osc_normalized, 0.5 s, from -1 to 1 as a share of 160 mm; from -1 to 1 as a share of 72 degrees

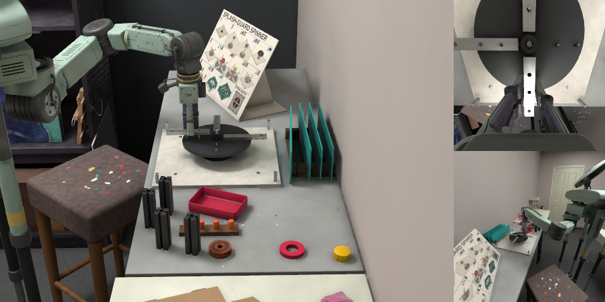R 629 -116 89, 0 0 -100, -49 -87 0, 19. Base. Camera -108 -1630 908, 43 77 -47, 87 -50 -2

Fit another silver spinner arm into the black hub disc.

[0.000, -0.001, -0.027, 0.000, 0.000, 0.000, 0.99, 0.000, 0.000, 0.000]
